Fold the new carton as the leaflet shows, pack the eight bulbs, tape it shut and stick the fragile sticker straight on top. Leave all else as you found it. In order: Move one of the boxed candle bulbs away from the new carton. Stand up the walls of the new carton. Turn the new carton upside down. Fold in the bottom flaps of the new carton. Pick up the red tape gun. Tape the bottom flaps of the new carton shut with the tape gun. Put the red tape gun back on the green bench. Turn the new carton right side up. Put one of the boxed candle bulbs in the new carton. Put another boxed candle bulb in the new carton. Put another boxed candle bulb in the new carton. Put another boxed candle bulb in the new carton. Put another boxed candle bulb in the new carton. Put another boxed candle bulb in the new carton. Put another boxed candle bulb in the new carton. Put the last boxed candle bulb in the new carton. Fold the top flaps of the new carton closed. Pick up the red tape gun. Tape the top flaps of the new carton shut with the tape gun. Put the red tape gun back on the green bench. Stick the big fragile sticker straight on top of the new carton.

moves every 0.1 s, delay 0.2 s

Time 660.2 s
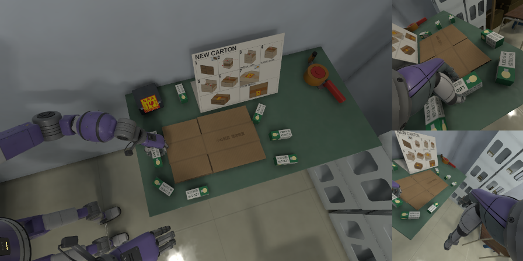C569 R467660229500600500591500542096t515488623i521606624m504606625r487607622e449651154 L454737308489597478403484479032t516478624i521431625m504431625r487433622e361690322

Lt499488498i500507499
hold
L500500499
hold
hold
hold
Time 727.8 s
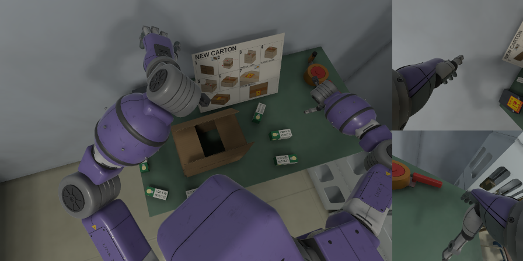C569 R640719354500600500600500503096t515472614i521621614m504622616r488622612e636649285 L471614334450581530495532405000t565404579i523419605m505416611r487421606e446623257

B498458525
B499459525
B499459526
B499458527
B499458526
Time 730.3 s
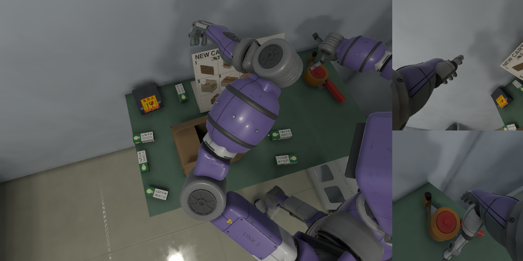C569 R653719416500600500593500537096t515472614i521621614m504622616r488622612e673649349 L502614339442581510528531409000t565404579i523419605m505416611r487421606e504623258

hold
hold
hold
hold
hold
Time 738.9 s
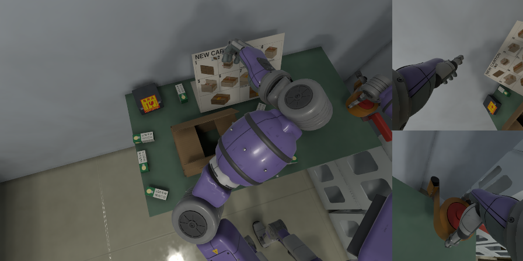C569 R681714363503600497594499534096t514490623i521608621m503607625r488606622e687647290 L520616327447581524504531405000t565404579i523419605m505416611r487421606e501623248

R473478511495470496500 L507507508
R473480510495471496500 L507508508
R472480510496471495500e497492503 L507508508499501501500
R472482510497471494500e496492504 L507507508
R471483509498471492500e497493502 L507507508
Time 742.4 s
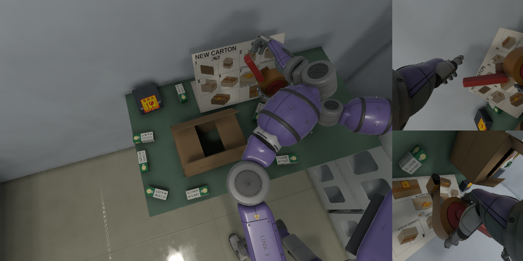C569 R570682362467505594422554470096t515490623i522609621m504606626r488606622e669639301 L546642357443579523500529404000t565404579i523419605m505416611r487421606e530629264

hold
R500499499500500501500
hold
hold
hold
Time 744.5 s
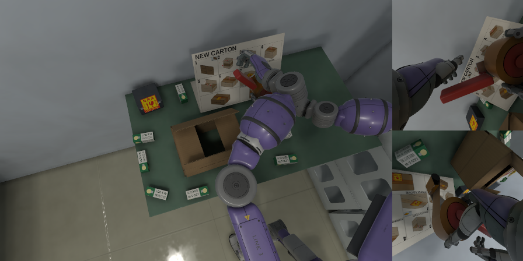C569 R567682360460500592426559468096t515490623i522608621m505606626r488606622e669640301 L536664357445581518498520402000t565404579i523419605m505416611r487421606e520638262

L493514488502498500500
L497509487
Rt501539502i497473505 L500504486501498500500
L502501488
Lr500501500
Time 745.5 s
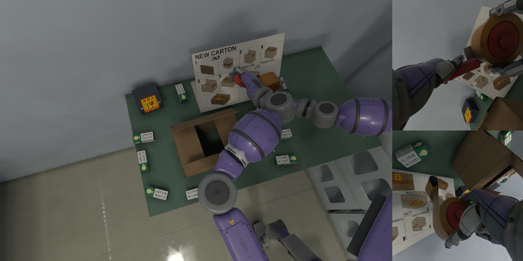C569 R567682360460500592426559468096t514491623i523609621m504607626r488606622e669640301 L533671350445581519501523403000t565404579i523423603m505419610r487421606e512642258

Li500499501m500511490
Lm500510490
Lm500509489
Li500503498m500501498r500507495
Lt498499500m500502498r500508494
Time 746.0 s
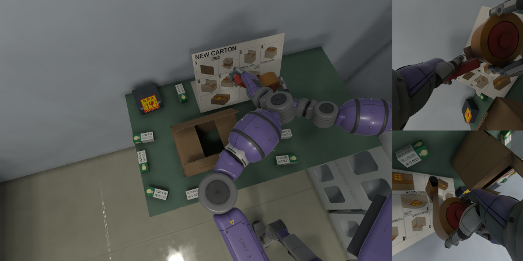C569 R567682360460500591426559468096t514491623i523609621m504607626r488606622e669640301 L533671350445581519501523403000t565404579i523429600m505440593r487422606e512642258

Rt505539502i495473505m501479501 Lt497499500i500505497m500502497r501508495
Lt497499500i500506496r501507496
Lt496499500i500507495m500504495r501507495
Lt496498499i500506495m500503495r500507495
L500501502500501500500t495498499i500505495m500503495r500505496
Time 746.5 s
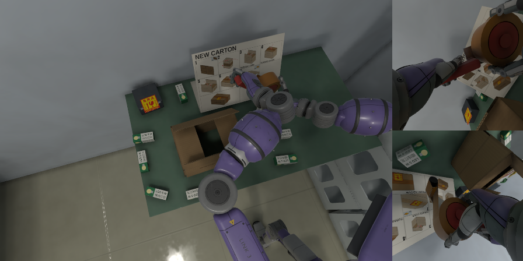C569 R567682360460500591427560468096t515491623i522609621m504607626r488606622e669640301 L533671350445581519501523403000t561403579i522436596m505443589r488433598e512642258

L499503506498503499500t496498499i500504496m500502495r500504497
L499506510496505498500t498499500i500504496m500502495r500504497
L499507510495505497500t502501501i500504496m500502495r500504497
L500506509492505496500t506503501i500504496m500502495r500503497
L500506507488505494500t507503501i500503496r500503497
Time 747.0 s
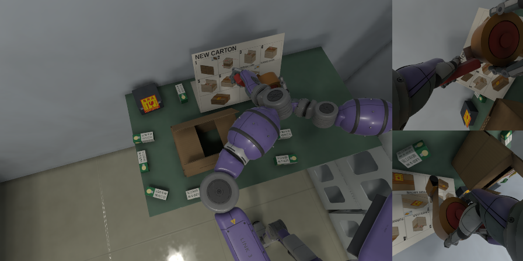C569 R567682360460500592427560468096t516491623i522609621m505607626r488606622e669640301 L532673353447583517497518402000t558401579i522443590m505446582r488441592e514642259

L501506506486505493500i500503496m500502495r500503496
L502506505485506493500i499503496r500503496
L502505505484506493500i500503496m500501495r500503496e525489509
L502506505484506493500i500503496m500501495r500503496e533485511
Ri495471505m500481501 L503504503488505494500m500501495r500502496e530488509
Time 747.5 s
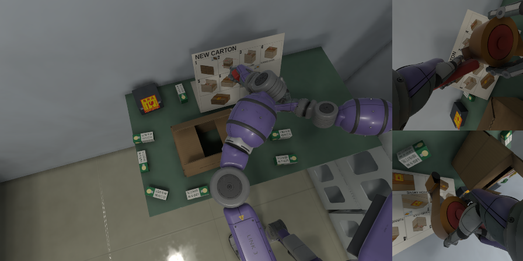C569 R567682360460501592427560467096t517491623i522609621m505606626r488606622e669639301 L532675356459591500489495401000t564403579i522446586m505450578r488445586e523639263

L503502501i500503496m500501495r500502496
Lm500501495r500502496
Rt501539502 L503502499499501499500i500503496r500502496
Lm500501495r500502496
Li500503495r500502496
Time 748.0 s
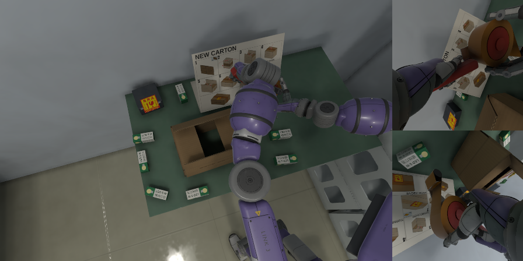C569 R567682359459501591427560466096t518491623i522609621m505606626r488606622e669639301 L532676357463592492485486402000t562402579i522447585m505452577r488449580e530636265

Lr500501496
Rt500520503i498486504m500491501 Lm500501495r500501496
R499498502t500501500i500500501m500500501 Lr500501496
Rt500499500i500501500m500501500r500501500 Lr500501496
Rt499498500i499500499m500502499r500502499 Lm500501494r500501496
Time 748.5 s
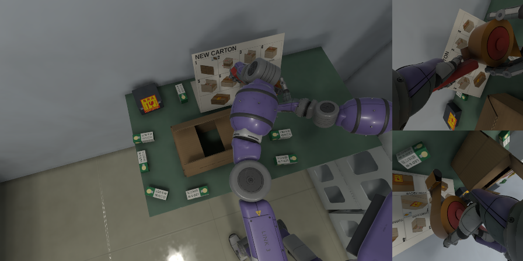C569 R567682359459501591427559466096t518490623i522611620m505606626r488606622e669639301 L533676357463592492485486402000t562402579i522448585m505453576r488451573e531636265

Rt499498500i499499499m500503498r500503499 Li500502495
Rt499499500i499500499m500503498r500504498 Li500502495r500501496
Rt499492497i499509494m500508495r500508495 Li500502495m500500494
Rt499487493i500517487m499512491r500511493 L500498499i500502495
Rt499486491i500518485m499511492 Li500502495r500500496
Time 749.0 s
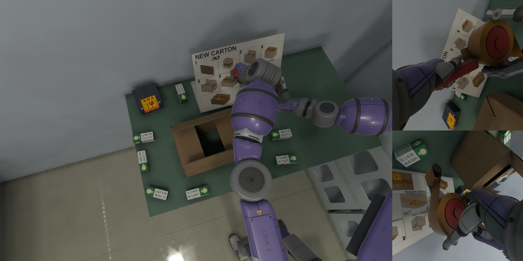C569 R567681360460500592426558468096t517486622i521616617m505611623r488611619e669640301 L533677357462592491485485402000t562403579i522450583m505454575r488453570e531636265

Rt502491493i500509492r500507495 Lm500500495
Rt498496496i500500501 Li500502496r500500497
Rt498499499i500495505 Lr500500497
R502500494i500494506
R506500485i500495504 Lr500500497
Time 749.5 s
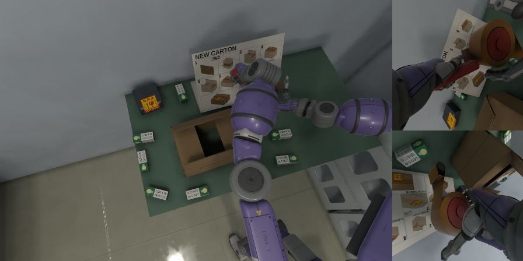C569 R567682360460500592426558468096t516472614i521629607m504622616r488622612e669640301 L533677356462592492485485402000t563403579i522452583m505455574r488454569e531636265

R510500475i500496504
R514500468i500496503 Lr500500497
R516500462i500496503
R518500459
R514499466i500499501
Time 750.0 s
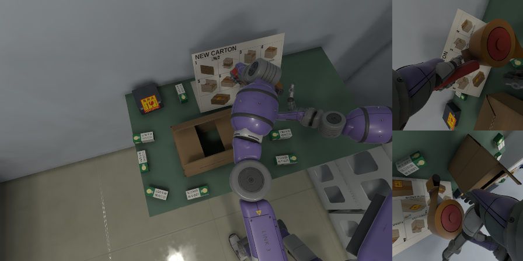C569 R573682347460500592426558468096t515472614i521622613m504622616r488622612e677642297 L533677356462592492485485402000t563403579i522452583m505456574r488454569e531636265

R508499481
hold
hold
hold
hold
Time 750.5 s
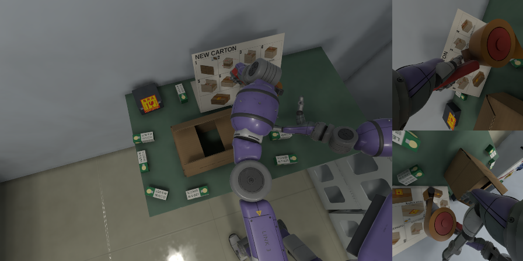C569 R577682338460500592426558468096t515472614i521621614m504622616r488622612e682643294 L533677356462592492485485402000t563403579i522452583m505456574r488454569e531636265

R500500500
Rt517511505i501504498m500502500
Rt548538505i502510493m500507499r499504498
Rt563569491i504514491m500522494r498511495
Rt547591470i505517486m500527488r496519489
Rt504593458i504512488m500519490r496517488
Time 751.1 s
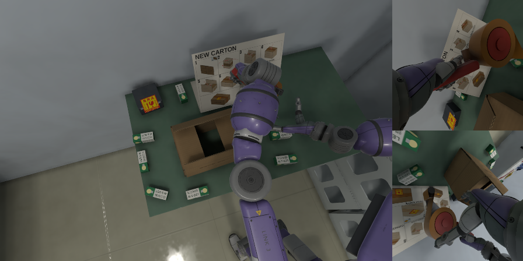C569 R577682338460500592426558468096t561506619i523631608m504632614r487627610e682643294 L533677356462592492485485402000t563403579i522452583m505456574r488454569e531636265

Rt480565467i502506494m500508494
Rt475533485i500503497m500503498
Ri500501499m500503498r499502499
R500496500499501501500t490505499m500502498 L500497499
R499478499494504508500 L500488494501501501500
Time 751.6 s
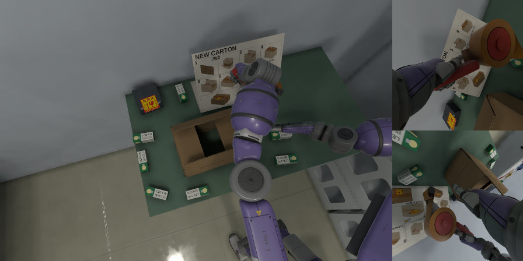C569 R577682338460500592426558468032t562601575i527643597m504653603r483645597e682643294 L533677356462592492485485402000t563403579i522452583m505456574r488454569e531636265

R497460498488508517500t496502499e504488497 L501477489502501503500e480487493
R490456492484511521500 L501472486503501505500m500500497r500500498e479483492
R482460487483512522500r500500499 L501471486503502505500
R474474482483511522500 L501471486503502505500m500500495r500500497
R470485479484511522500r500500499 L501471487503501504500m500500497r500500498
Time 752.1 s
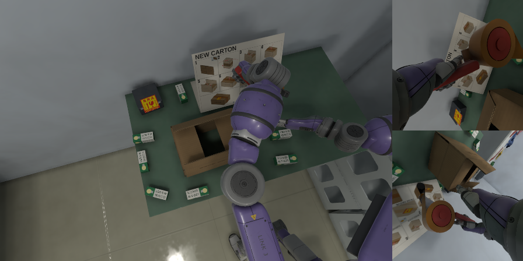C569 R573665336472511595409529470030t556604574i527643597m504653602r482645598e681639295 L533667351454589496484487402000t563403579i522452583m505456575r488454569e523630262

R465492475484511522500 L501472487502501504500
R460495471484511522500 L501472486502502505500i500502495m500500496r500500497
R457497469484511522500e439517521 L501471486502502505500
R457498469484511522500r500500501e435518516 L501472486503501504500i500502494m500499494r500500496
R457498469484511522500e432520510 L501472486503501504500m500499494
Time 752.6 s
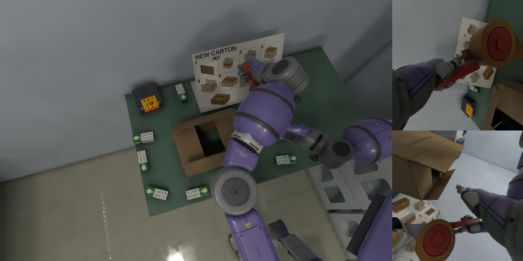C569 R555662323483531594402485487030t556604574i527643597m504653602r482645597e658646305 L533652345444583501482489402000t563403579i522453583m505456574r488455569e518623258

R458499469484511522500e431524503 L501473486502501505500r500500496
R458497469484511522500e431523496 L501471486502502505500i500502494m500499494r500500496
R459499470484511521500e434523489 L501473486502502505500
R461501472484511521500e439523483 L501473486503501505500r500500496e496481490
R464503474485511521500e446523479 L501472487503501505500m500499494e497479489
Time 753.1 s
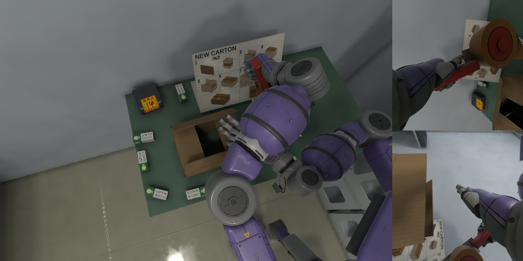C569 R534662306485552584416449517030t556604574i527643597m504653602r482645598e622657305 L534638338435576506480491402000t564403579i522454582m505457574r488455568e515615254

R469510477484511521500e455526476 L501473487502501504500e498481490
R475517481485511521500e467528476 L501473486502501504500r500500496
R482529487484511522500e480534476 L501472486503501504500
R490539492484511522500e492538478 L501472486503502504500m500499494
R496546497484511522500e503539480 L501473487502502505500
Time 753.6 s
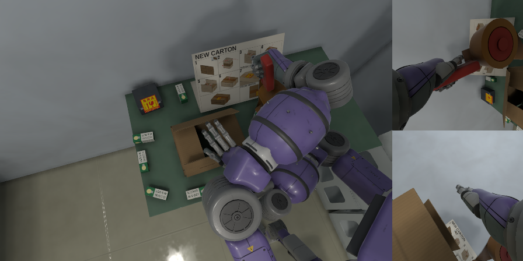C569 R518669295478568569446432550030t556604574i527643597m504653602r482645598e602671293 L534624331428568511479494402000t564404579i522454582m505457573r488455568e514606249

R500547500485510521500 L502474487502501505500
R501531501491506513500 L501482492
R501512500497503505500 L500493496501500500500
R500501500 Li500502494
L500500500
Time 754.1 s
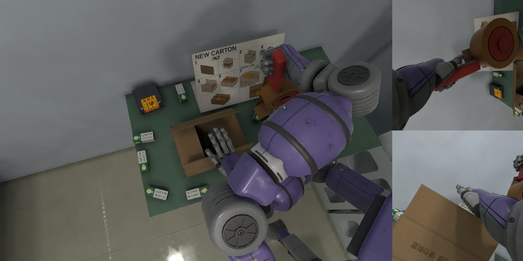C569 R517687294467574559473433569030t556604574i527643597m504653602r482645598e604686285 L534614326423562515477495403000t564404579i522454582m505457573r488455568e514601246

hold
Lm500499494
R500500500
L501500500r500500496
hold
L501499500
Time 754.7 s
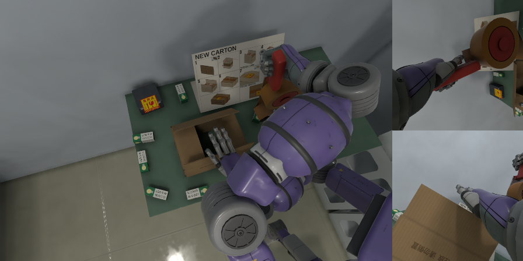C569 R517687294467574559473433569030t556604574i527643597m504653602r482645598e604686285 L534614327423562515477495403000t564404579i522455581m505457573r488455568e514601246

hold
hold
R503508501500499500500 L502504500
R506515504 L503508501500500500500
R504517508 L504512502
R499512510 L505510502500500500500
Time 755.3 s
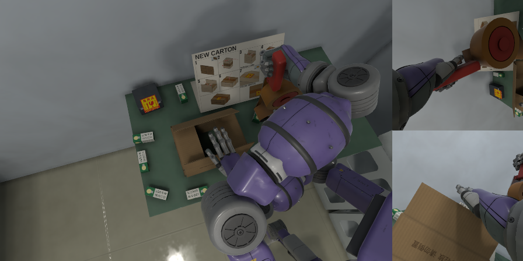C569 R518690295467574559473433569030t556604574i527643597m504653602r482645598e606687285 L534616327423562515477495403000t565404579i522455581m505458573r488456568e514602247

R496510512 L505511501500500500500
R496509512 L504510500
R496509514t499500500e503497504 L504511501501500500500
R495511516t499500501 L504511502
R494511521t499500502 L504511502500500500500
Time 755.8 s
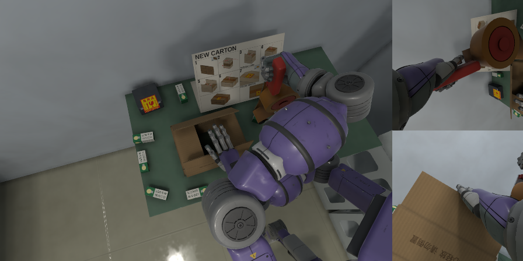C569 R517694300466573559473432569028t556605572i527643597m504653602r482645598e608688286 L536622327421560515478495403000t565404579i522455581m505458573r488456568e514604248

R493511525499500498500t501498503 L503510502500500500500
R492513527499500498500t499498504 L503511502500500500500
R493515527498500498500t500498504 L504511502500500500500
R495518521497500498500t497499504e501497503 L504511502500500500500
R498521514495500497500 L504510502
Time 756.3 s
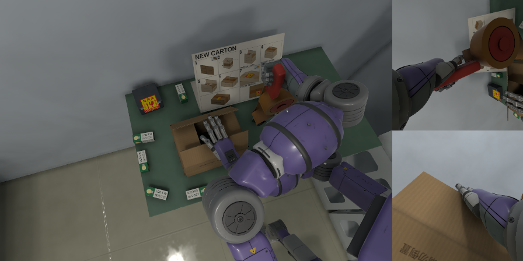C569 R513698311466575557472434570029t557604573i527643597m504653602r482645598e609686288 L538628328420558515478495403000t565404579i522455581m505458573r488456568e515607250

R501524502493500496500t498499503 L504510502500500500500e502502502
R504526493492500496500t498499503r500500499 L504511502500500500500e504501503
R505529488491500495500r499498502 L504512502500500500500
R505526488491500495500t501498503r499497504 L503511503501500500500
R505522488491500495500i500498502 L503510502
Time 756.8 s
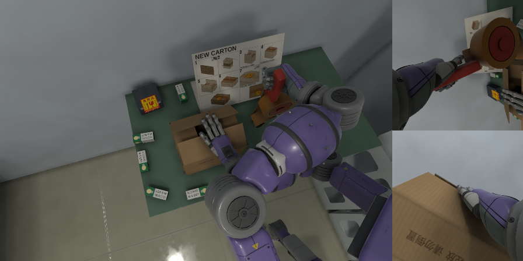C569 R513707311470581550469442576029t554605574i527645595m504654601r483647594e609688287 L540634329419556515478494403000t565404579i522455581m505458573r488456568e516609252

R505521487492500496500r500496505 L504510501500500500500
R505520486492500496500 L505511501500500500500
R505518487493500496500t502498502r500496504 L504510502
R504515491 L502506502
R502511495r500495506 L500502500500500499500
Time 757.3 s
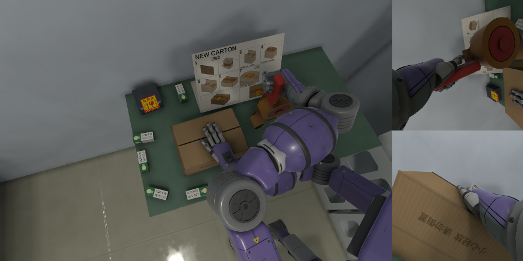C569 R516715305474588540467453582030t554604575i527644596m504654600r482647595e610691284 L542640330417554515478494403000t565404579i522455581m505458573r488456568e517611254

R501508497497500498500t503498501i499499502m500498503
Rr500494507 L500499500
Rm500497504 Li500501494
Rt504498501i499499501m499498503
R500508499i499500500m499497504r499493507 L499503500
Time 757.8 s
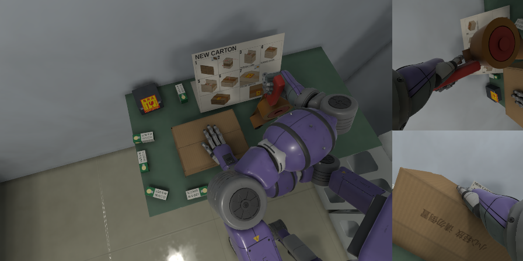C569 R516716304475589539467454582030t554604575i527644596m505655600r483647595e610692284 L542641330417554515478494403000t565404579i522455581m505458573r488456568e518612254

Rm499496504r499492508 L497521497
Rt503498500i500499501m500495505 L494540494
L490546492500499500500e488518501
Rt502499500m500496504 L487538492
Rr500492508 L482522491501500499500
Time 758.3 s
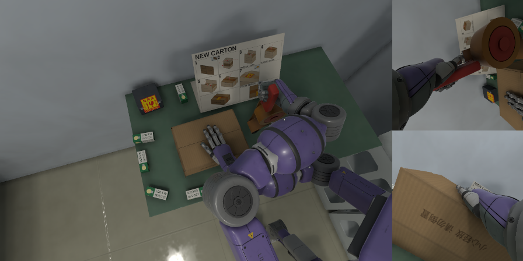C569 R516716305475588539467454582030t556603574i527644596m504654601r482646595e610692284 L540654328417553515479494402000t565404579i522455581m505458573r488456568e514617255

Rt500500501r500492509 L478510490
Rt502499501i500499501 L475500491
Rt501499501m500496505 L477499491i500501494m500499494
Rt500499501r500491510 L483497494
L490494496i500502495
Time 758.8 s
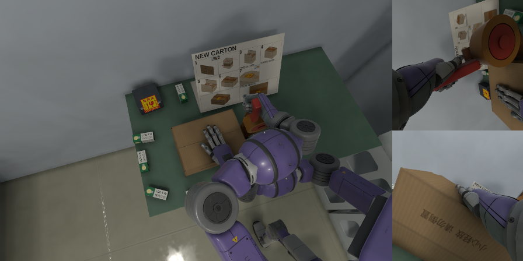C569 R516716304475588540467454582030t558603574i527644597m504654601r482646596e610692284 L530660323417554516478495402000t564403578i522455580m505457573r488456568e504621249

L498487500
L503480503e508486501
Rt500499502m499495505 L506475504r500499495
Rt501499502 L506474503499500501500i500501495m500499494
Rt500499502 L502476500499500500500
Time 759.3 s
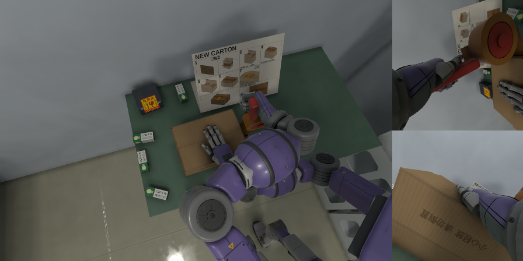C569 R516716305475588540467453582030t557603574i527643597m504654601r482646596e610692284 L530653323418555516479496402000t564403578i522456579m505458573r488456568e504617248

Rt499500501 L495482497500500498500i500501495m500499494
Rt498500501m500496505 L488489495501500496500
L482496494502500494500
Rr500491508 L478500493502500493500m500499494
L476503493502500493500i500501495
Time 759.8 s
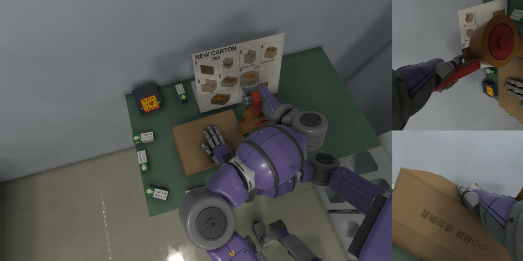C569 R516716304475588540467453582030t556604574i527643597m504654602r482646597e610692284 L527646321420558516479498402000t564403579i521457579m505458572r488456568e501614244

Rm500496504r501490509 L474505492502500494500e477506479
Rr501490510 L473506491502500494500e478505477
Re500500501 L469507490502500493500
Rt499500501m500495505 L467510490502500492500
L467509491502500492500r500499495
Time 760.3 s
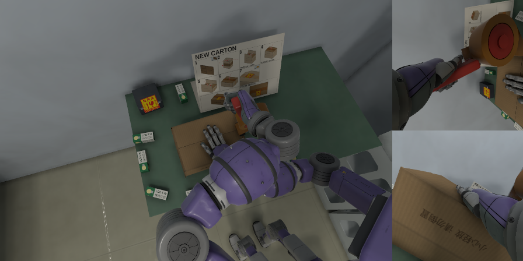C569 R516716304475588540466453582030t555603575i527644596m504654601r482646596e610692284 L514648317429568519479506402000t564403578i521457579m505458572r488456568e489618233

R500506499t499501500r501489511 L470510491502500492500i501501495
R501496499 L479507493502500494500
R502486496t499501499m501495506 L488505496501500496500
R505485484t497501499m501495505r501490510 L493504499501500498500m500499494r500499495
R510490471t497501499m500502499r500493506e500503497 L494503498501500498500
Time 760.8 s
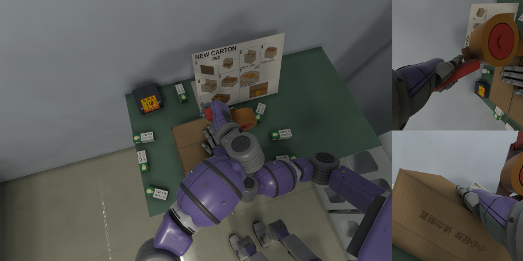C569 R516713304476589539466455582027t555604575i527643597m504650606r483640602e610690285 L502652313438576522480512403000t564403579i522457578m505458572r488456567e480624220

R513496461t501500499m500504496e500507494 L494504497500500498500
R514500459t503499500m499504495r499507493e500509491 L493504497500500498500
R513505462m500503496r500509492e499511488 L493504498501501498500
R511510467m500503496r500508492e500511488 L493504498501501498500
R507519480r500505495e503511491 L493504498501500498500
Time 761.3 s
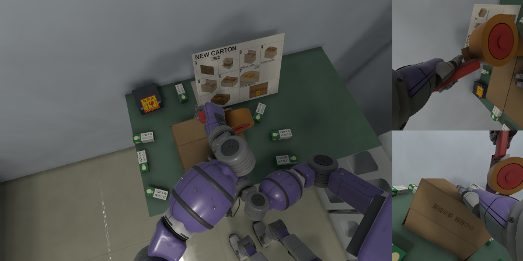C569 R523711286476589538466456583028t555604574i527643597m504651605r482640602e609694281 L499653312442578523481515403000t564403579i522457578m505458572r488457567e478626217

R502524493e505509494 L492505497501500498500
R501519500m500501498 L483509495501500495500i500501494
Ri500499501m499496505r499498502 L473513492502500492500
Rm499495505r499497504 L466516490503500490500
Rm499495505r499495506 L465517489504500490500
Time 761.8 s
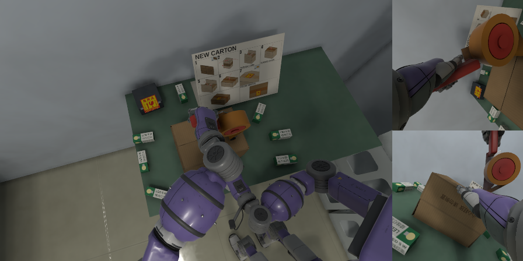C569 R525717281475588540467453582032t555604575i527646594m505657598r483649592e610697278 L492657309449582525482519403000t564403578i522457578m505458572r488457567e475630209

Ri500497504m499494505r499494507 L466515490503500491500e494511471
Rm499494506r499494508 L466514490503500493500e496507473
Ri500496505m498494505r499493509 L466513490502500494500
Ri500495506m498496504 L465512489502500494500m500499493
Rm498495505r498491510 L466511490502500495500
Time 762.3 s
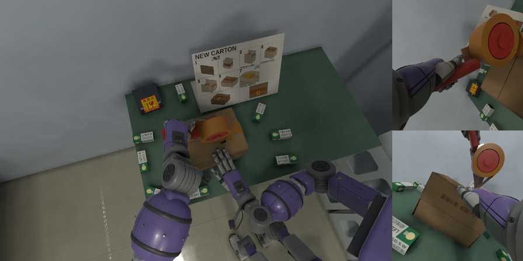C569 R525717281475588541467453581032t555604575i527646593m505657597r483649592e610697278 L475665303464588531486528405000t564403578i522457578m505458572r488457567e471636193

Ri499494507r498491511 L465511490502500496500
Ri499493508m499494506r498490511 L465512490501500496500
Rm499494507r498489512 L464512489501500496500
Ri500493508m499493508 L465512489502500496500
Ri500493508 L465511490502500496500
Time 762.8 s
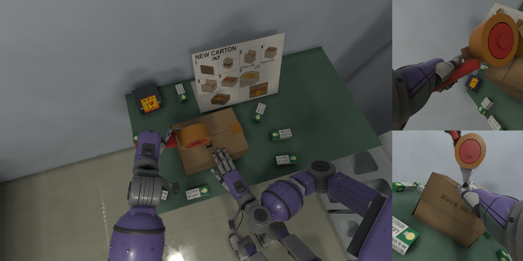C569 R524717281475588541467452581031t555604575i527645595m504655598r482648594e610697278 L458671298474591534490532406000t564403578i522457578m505459572r488457567e471640185

Ri500493508m499493508r499489512 L465512490501500496500
R500507501i500493508m499493508r499488512 L466511490501500497500
R500494502i500493507m500493509r499488513 L477508493
R500482506i500494506m500493509r499488512 L489504498500500501500
R499484524i500495505m500493508 L497502500
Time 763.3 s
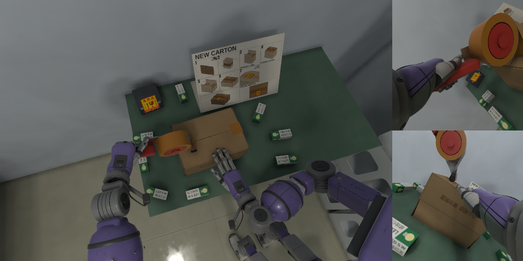C569 R524715281475588541466453581028t555604575i526642599m504652603r482644598e610697279 L443676292482591537493536407000t564403578i522457578m505459572r488457567e471642183

R497491542i500502498m500501499r499492507e511486518 L497502500500500502500
R496500551i500505495m500505494r500505495e514486519 L497502499
R496505546i500505494m500507493r501509492e513490514 L497502499
R498518529i500503496e511499505 L496503499499500501500
R499525512r501505494 L496502499
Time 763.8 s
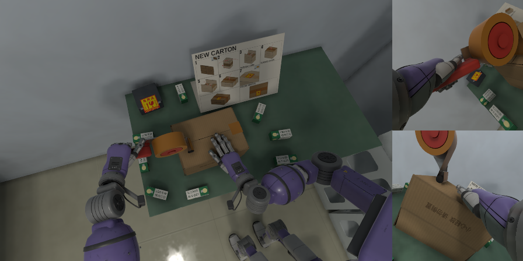C569 R523712300477590537466456583028t555604575i527642598m504652604r482640603e614691286 L441676292483591537493537407000t564403578i522457578m505459572r488457567e472642183

R500521501
Rm501500500r500497503
Rm501499501r500497503
Rr500498503
Rm500498502r500495506 L497502501
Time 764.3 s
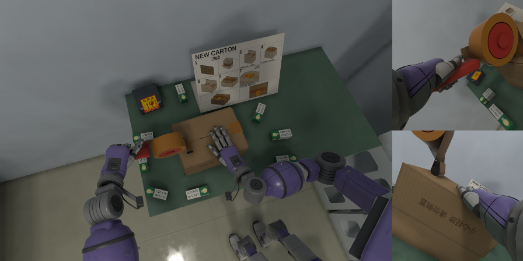C569 R522716303474589539467454582031t555604574i527645595m504657598r483648593e616692285 L441677291484591537494537407000t564403578i522457578m505459572r488457567e472642183

Ri500498503m500496504 L488504501500500501500
Rm500495505r499495506 L477506500501500499500
Rm500495505 L470508499501500499500
Ri500497504m500496505r499495506 L469506499501500499500e500502514
Rt501499501m500496505 L472500498
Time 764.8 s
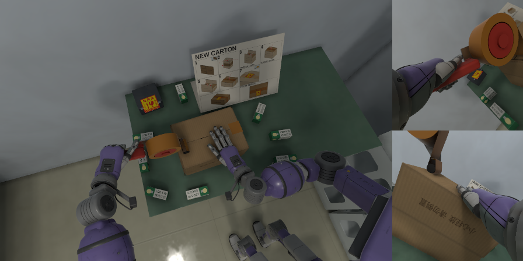C569 R522716303474588539467454582031t555604574i527645595m504655599r482648593e616692285 L433678291487591538495538408000t564403578i522457578m505459572r488457567e471644186

Rr499494507 L474496498
Rm500495506 L483499501i500501494r499499495
Rr499494508 L491504503
Rm500494507r499493508 L503507505
Rm500494507r499492509 L511503506
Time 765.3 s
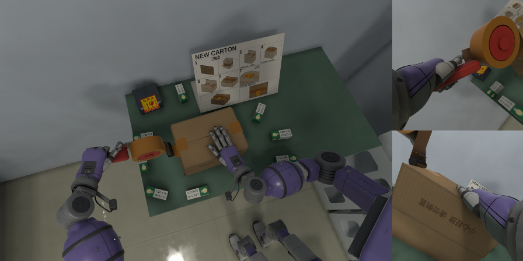C569 R522716303474588539467453582031t556604574i527644596m504655600r482648594e616692285 L423680290486591538494538408000t565404579i521458578m505459571r488457566e471645192

Ri499498503m500493508r499491509 L516500507500500498500r500499495
Rr499492509 L516501507i500501494
Ri499497503r499491509 L512506506500500497500
Rt500500501i499495505r500491510 L509511505i501500493
Rm500493508 L507515505i501500493m501498493
